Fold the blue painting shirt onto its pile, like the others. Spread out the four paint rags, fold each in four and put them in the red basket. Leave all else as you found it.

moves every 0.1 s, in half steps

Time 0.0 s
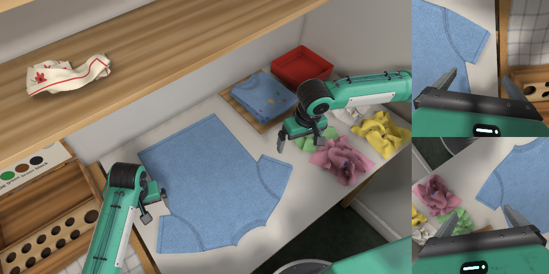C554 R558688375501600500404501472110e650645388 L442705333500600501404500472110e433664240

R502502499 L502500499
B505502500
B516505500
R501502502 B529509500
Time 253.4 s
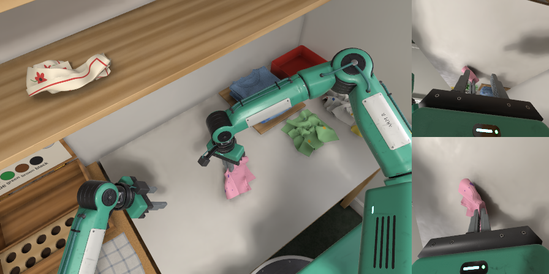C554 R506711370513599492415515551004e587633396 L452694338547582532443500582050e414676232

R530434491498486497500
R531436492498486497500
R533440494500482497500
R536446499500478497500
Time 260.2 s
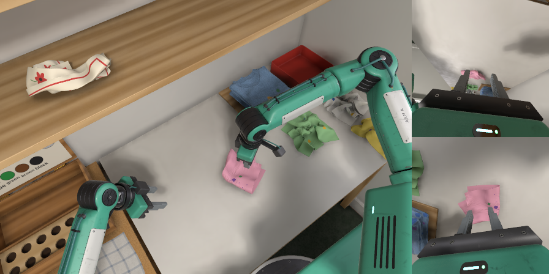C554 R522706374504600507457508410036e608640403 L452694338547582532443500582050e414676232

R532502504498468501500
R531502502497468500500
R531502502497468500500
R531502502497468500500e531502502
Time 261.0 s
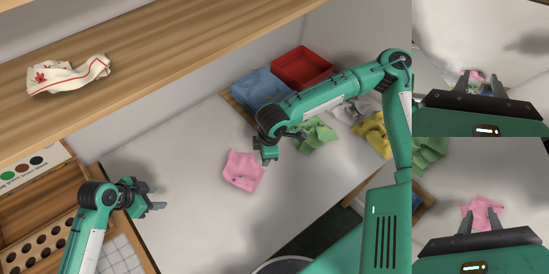C554 R535706375500600504507504400036e622644405 L452694338547582532443500582050e414676232

R530504504497470500500
R528504502497468500500
R528504502497468500500
R527506503497468500500
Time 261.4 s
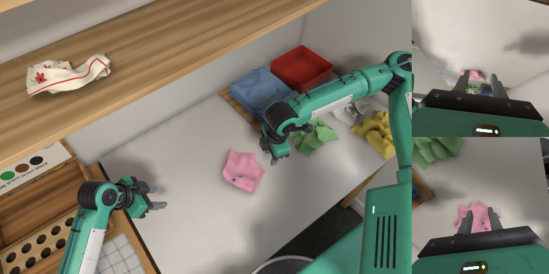C554 R541707376500600502530502405036e629647405 L452694338547582532443500582050e414676232

R527508503498468501500e528506498
R524508503498470501500e525502497
R521506502500474500500
R518506502499478498500
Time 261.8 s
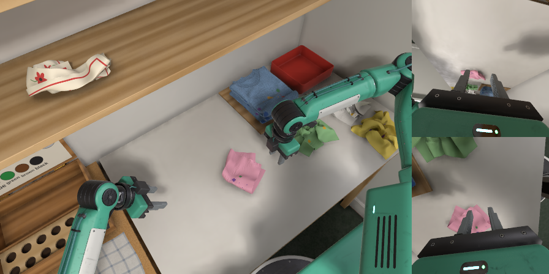C554 R545708377500600501550501414036e635648405 L453694338547582532443500582050e414676232

R514504502499484498500
R507502500500492500500
hold
R502502499
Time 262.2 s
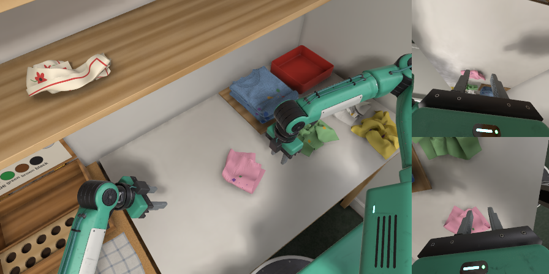C554 R547708377500600500557500418036e636649405 L452694338547582532443500582050e414676232

hold
hold
R498502501500496500500
R497502502500488500500
R492502503500480500500
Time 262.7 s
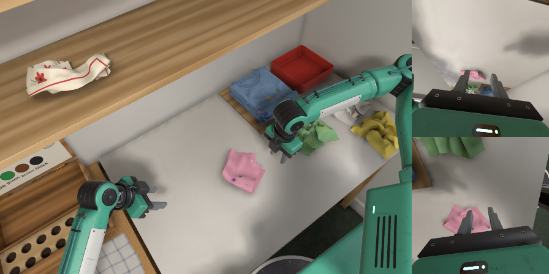C554 R547709378500600500560500420036e636649405 L452694338547582532443500582050e414676232

R489502505500476500500
R487504506500472500500
R487506506500470500500
R489506508501470502500
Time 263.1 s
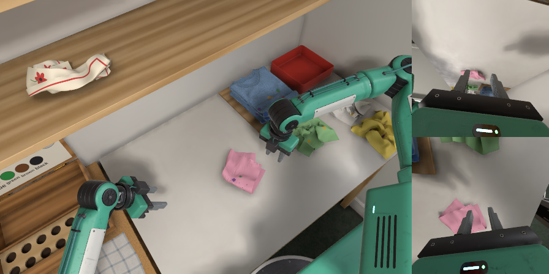C554 R543709379501600500576500436036e633651406 L452694338547582532443500582050e414676232

R490508507501470502500
R489510505500468500500e490502503
R488510504500468500500e484502502
R488510504500470500500e487502502
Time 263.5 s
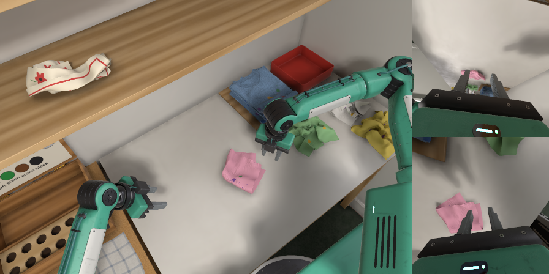C554 R540711380500600500589500455036e630652406 L452694338547582532443500582050e414676232

R489512505500470500500
R489514505501468502500
R489516505501468502500
R490518503500470500500
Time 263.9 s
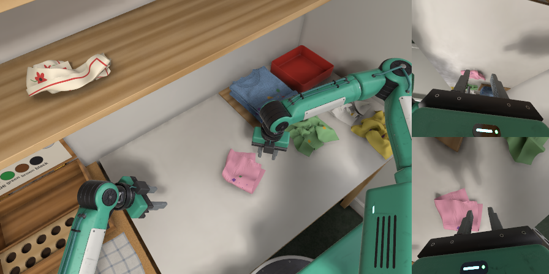C554 R538714382500600500597500477036e628654407 L452694338547582532443500582050e414676232

R490518503500470500500
R491518504500470500500
R491520504501470502500
R490522503501470502500
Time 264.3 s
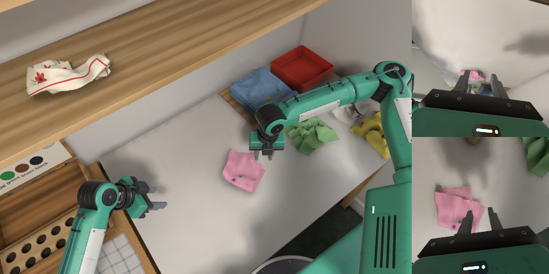C554 R535718383500600500600500499036e625657407 L452694338547582532443500582050e414676232

R490524503500470500500e487506502
R490530503500470500500
R490538503500474500500
R494546502500480500500
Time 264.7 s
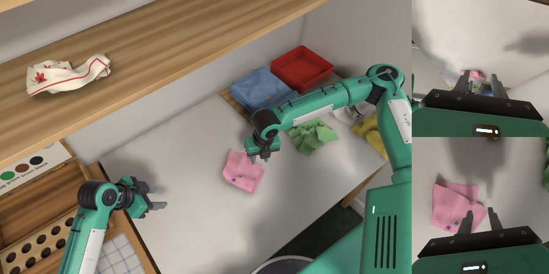C554 R532725383501600500598499520036e622659408 L452694338547582532443500582050e414676232

R497548500500484500500
R499542498
R500530500
R503516500
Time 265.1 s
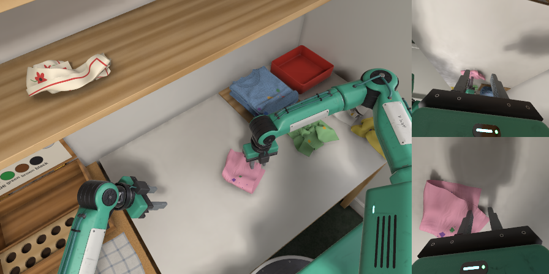C554 R532732383500600500597500525036e621664408 L452694338547582532443500582050e414676232

R504508499501500502503
R503508500500500500496
hold
hold
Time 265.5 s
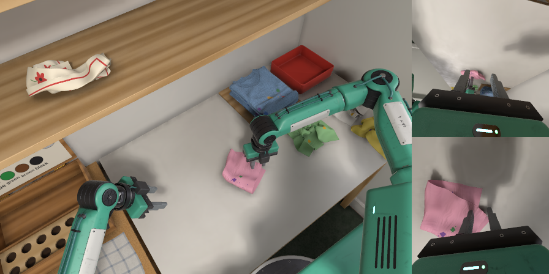C554 R532732383500600500597500525032e621664408 L452694338547582532443500582050e414676232

hold
R504508499500502500494
hold
R504508499
R504508499500500497500
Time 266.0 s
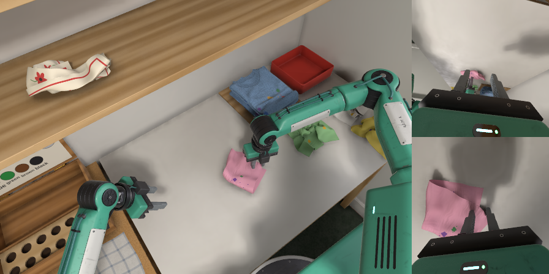C554 R532732383499600500597501525026e622664408 L452694338547582532443500582050e414676232

R504508499500500497494
hold
hold
hold
R504508499499500498494
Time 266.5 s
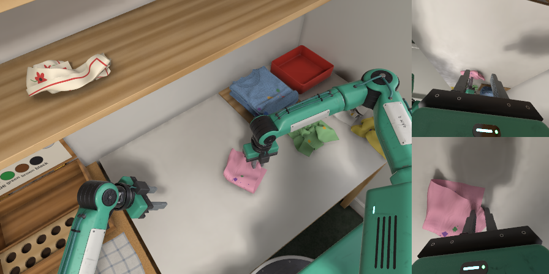C554 R532732383499600500597501525021e621664408 L452694338547582532443500582050e414676232

hold
hold
hold
R504508499502500499492
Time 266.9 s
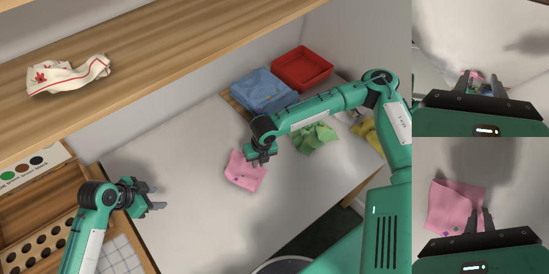C554 R532732383499600500597501525007e621664408 L452694338547582532443500582050e414676232

R504508499502500499492
R504508499499502498495
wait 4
R504506499
hold
R504504499
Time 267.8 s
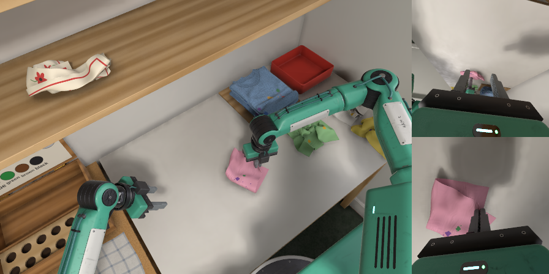C554 R532731383500600500597500525003e621664408 L452694338547582532443500582050e414676232

hold
hold
R503488498500502500500 L508498497502502499500
R504468495500506500500e502474499 L511496495504502495500
R503442493500508500500 L516494491505502494500
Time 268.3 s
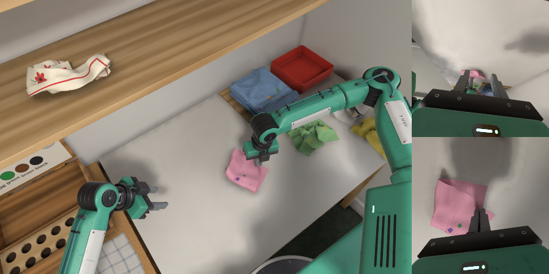C554 R532727383500600500597500522003e621662408 L454693338550580533444500583050e415676231

R501426492502512499500 L522490489506504491500
R500416490500514500500 L525488490507506490500
R499414488500516500500 L526488489508506487500
R499416488496518501500e500454493 L526490489508506487500
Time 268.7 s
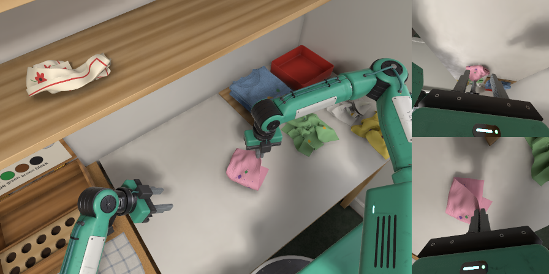C554 R531709381500600500599500512003e621654407 L458691335557574535447500585050e415677228

R500420486490522500500e503458493 L526490492506506488500
R501424484487526502500e505468494 L526492492506506491500
R501428484485528503500e508474494 L526492492506506491500
R501430484482528503500e511478495 L526492492505506489500
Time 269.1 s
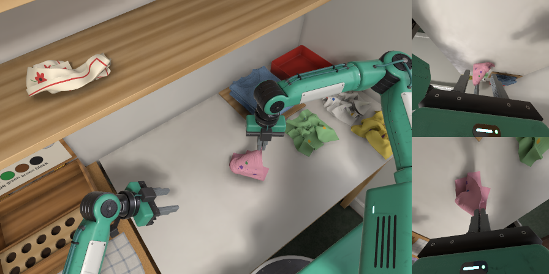C554 R531692378497599490600502492003e623646406 L464689334564568536451500587050e415677225

R502430482482528503500e510474493 L527492493506506488500
R500432483482528503500 L525492494506506488500
R503434483484528502500 L525492494506506491500
R502436486484528502500 L525492494506506491500
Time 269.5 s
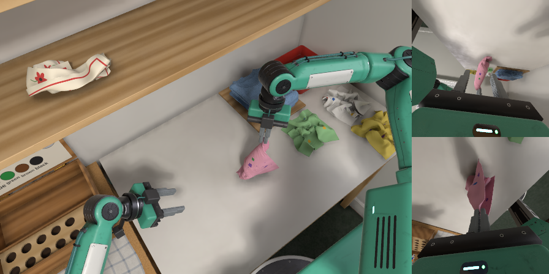C554 R531677374492597479596501472003e625641404 L468687332571561535455500589050e416678224

R502436486483528504500 L525494494505506489500
R502434486483528507500e517478493 L524494495505506489500e497500502
R502434486483526507500e519478492 L522492497505508489500
R502434486483526510500e521482492 L522492497506508491500
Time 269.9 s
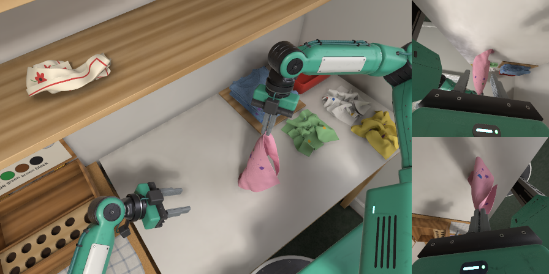C554 R531664372484594471589501455003e629637403 L473685332576555534459500591050e416679224

R501436487483524514500e523490494 L522494497504506492500
R502436489483524514500e527490493 L522492497503506490500
R502436489483524514500e524490493 L522492497503506490500
R500438490483524514500e524492493 L521494495503506490500
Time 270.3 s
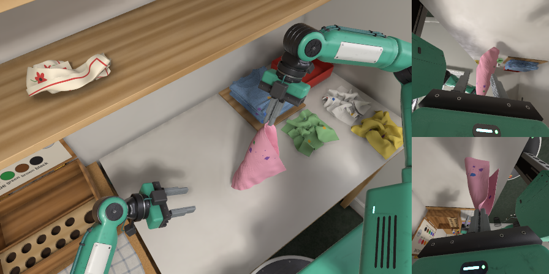C554 R530649369467587463578503437003e635635401 L477683331582548531464500593050e416680225

R500438490483524514500e524492493 L521494495503506490500
R500438490482524515500e524492493 L520494498504506492500
R501438492483522514500e524492493 L520492498504506492500
R503442493483522514500e521492492 L519494499503508490500
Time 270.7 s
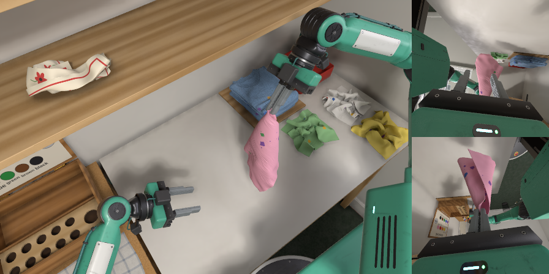C554 R530635368452578460566502425003e640633399 L481681331586542529468500595050e416682226

R503448493485520513500 L516494498503506490500
R501460494488516511500 L513496498503504493500
R501472494493512507500 L510498497
R502486496 L506500498502502499500
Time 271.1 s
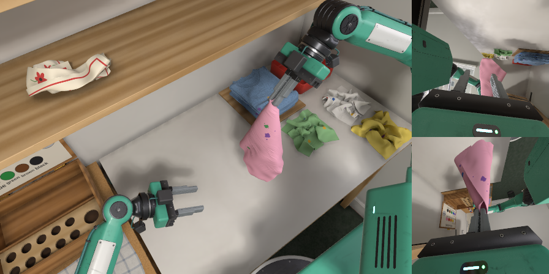C554 R530627367442571460557500418003e644632398 L483681331589538527471500596050e416683227

R502496499498502501500
hold
hold
hold
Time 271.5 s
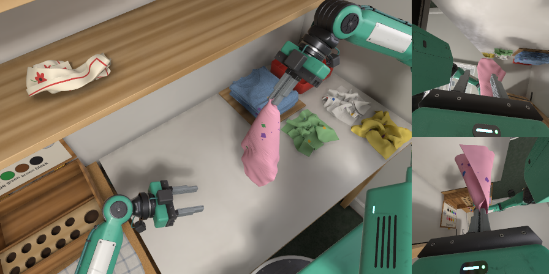C554 R530627367442571460557500418003e644632398 L483681331589537526472500596050e416683227

hold
R503502498
hold
R502502496
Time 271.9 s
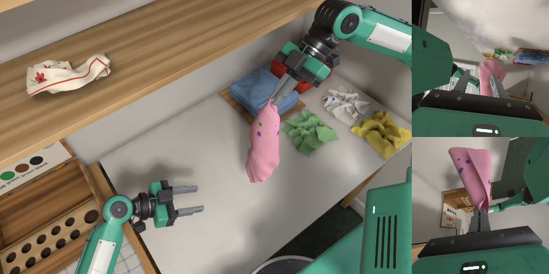C554 R530627367442571460557500418003e644632398 L483681330589537526472500596050e416683227

hold
hold
hold
hold
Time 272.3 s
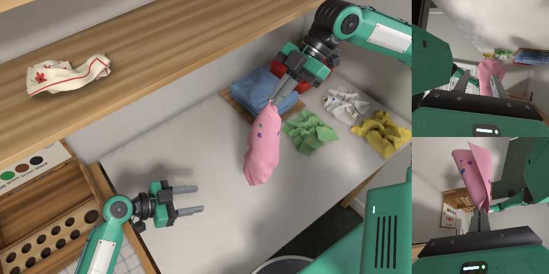C554 R530627367442571460557500418003e644632398 L483681330589537526472500596050e416683227

hold
hold
hold
hold
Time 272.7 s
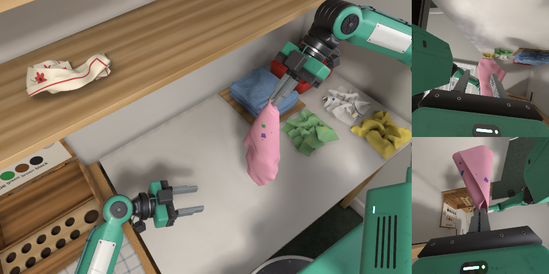C554 R530627367442571460557500418003e644632398 L483681330589537526472500596050e416683227

hold
hold
hold
hold
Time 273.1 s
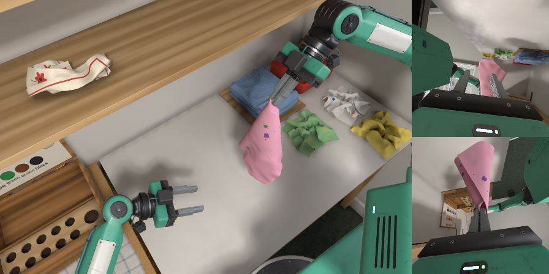C554 R530627367442571460557500418003e644632398 L483681330589537526472500596050e416683227

hold
hold
hold
hold
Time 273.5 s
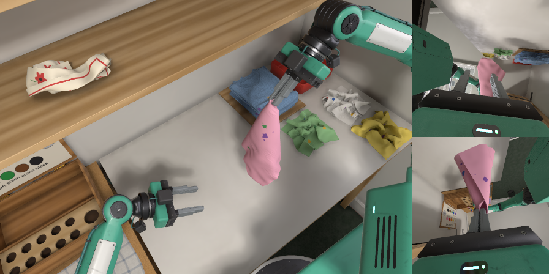C554 R530627367442571460557500418003e644632398 L483681330589537526472500596050e416683227

hold
hold
hold
hold
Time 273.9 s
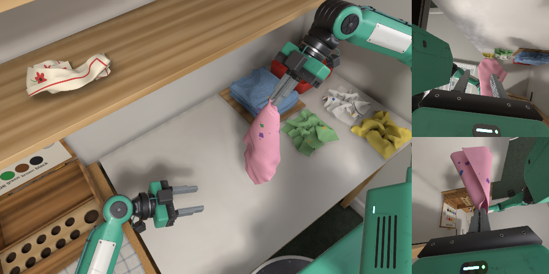C554 R530627367442571460557500418003e644632398 L483681330589537526472500596050e416683227

hold
hold
hold
hold
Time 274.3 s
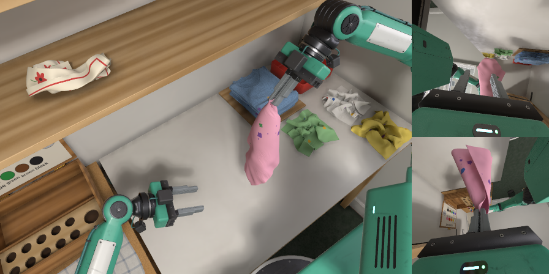C554 R530627367442571460557500418003e644632398 L483681330589537526472500596050e416683227

hold
hold
hold
hold
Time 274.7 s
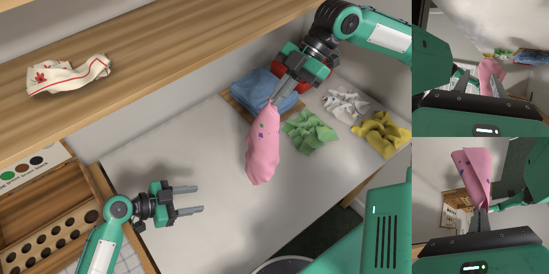C554 R530627367442571460557500418003e644632398 L483681330589537526472500596050e416683227

hold
hold
hold
hold
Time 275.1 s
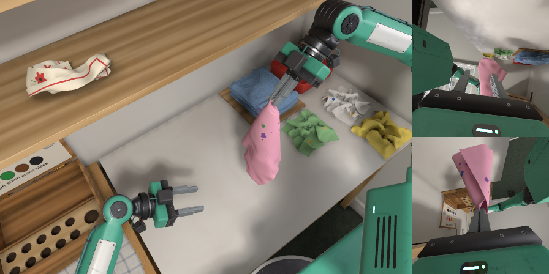C554 R530627367442571460557500418003e644632398 L483681330589537526472500596050e416683227

hold
hold
hold
hold
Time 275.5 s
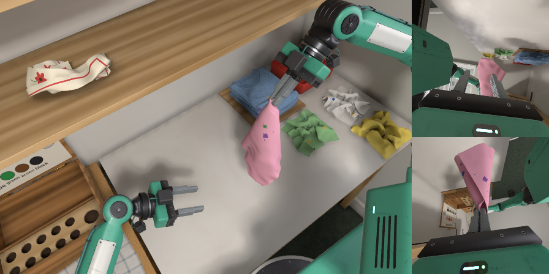C554 R530627367442571460557500418003e644632398 L483681330589537526472500596050e416683227

R503502500500506500500
R502504503500514500500
R503506508502522499500
R504506509500528497500
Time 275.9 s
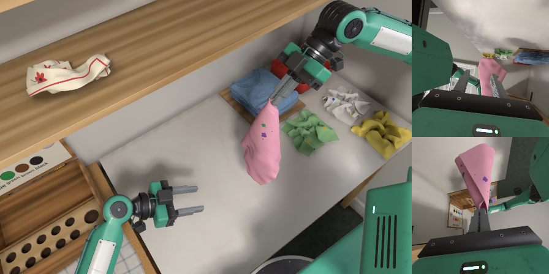C554 R530627368439571465549500413003e646631397 L483681331589537526472500596050e416683227

R503506510500530497500e518478485
R504508512500534497500
R504508512499536496500
R504508512499534496500
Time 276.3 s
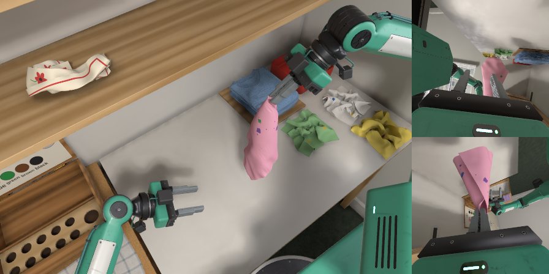C554 R530629371434573483523498403003e651627394 L484681330589537526472500596050e416683227

R504508512502534496500
R505508514502536496500
R505508514499534496500e507472483
R505508514499534496500
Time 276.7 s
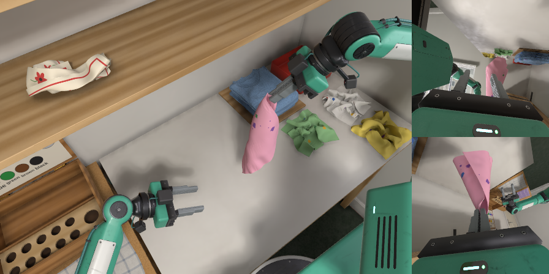C554 R531630374434575500498498400003e653623391 L484681330589537526472500596050e416683227

R505508514500534497500
R505508514500536497500
R505508514500536497500
R505506514501534494500
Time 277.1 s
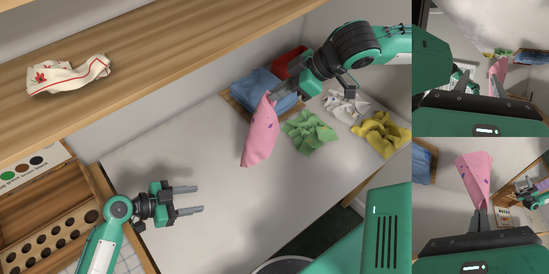C554 R531632377438577517472499404003e653617388 L483681330589537526472500596050e416683227

R508508514501534494500e490468483
R508508514500536497500e491468480
R508508514500536497500e487470482
R508508514498534497500e482472485
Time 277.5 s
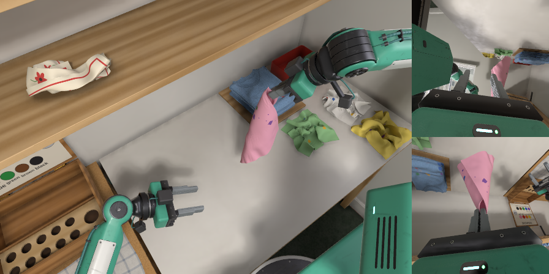C554 R532633380446578530451500413003e651611384 L483681330589537526472500596050e416683227

R506508513498534497500e481472487
R506508513499534498500e481474487
R508508514499534498500e480474485
R508508514496536498500
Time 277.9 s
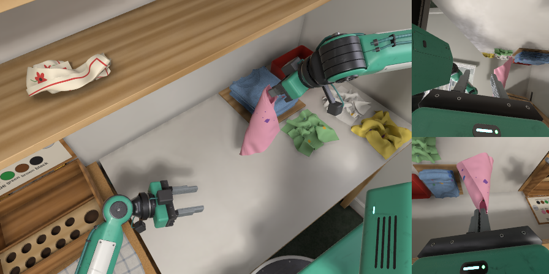C554 R534635384458580542429499430003e648606381 L483681330589537526472500596050e416683227

R506508513496536498500
R506508513497534500500
R508506514497534500500
R508506514497536500500
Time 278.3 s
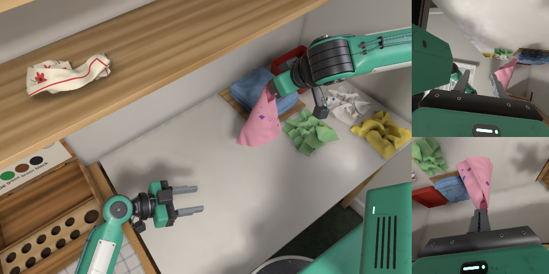C554 R534636387469581549415498448003e643601378 L483681330589537526472500596050e416683227

R506508513498534497500e470474485
R506508513498534497500e471476484
R506508513497534500500e471480486
R508508514497534500500
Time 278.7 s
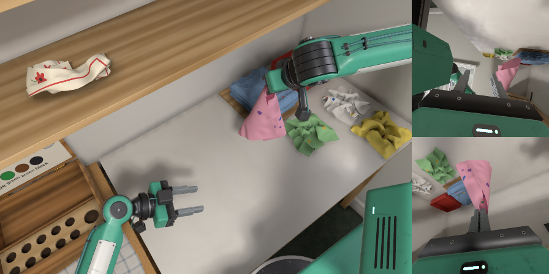C554 R535637390485583554403499474003e637597375 L483681330589537526472500596050e416683227

R508508514497536500500 L503500500
R508510511496536498500
R508508511496532498500
R505506511499528498500
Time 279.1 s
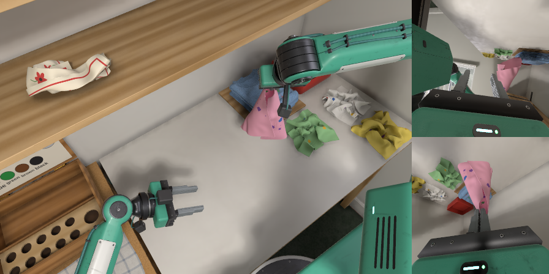C554 R536639393498584554400500497003e631594374 L483681331589537526472500596050e416683228

R506506508499524498500
R505504504500518500500
R504502502
R504502499500502500500
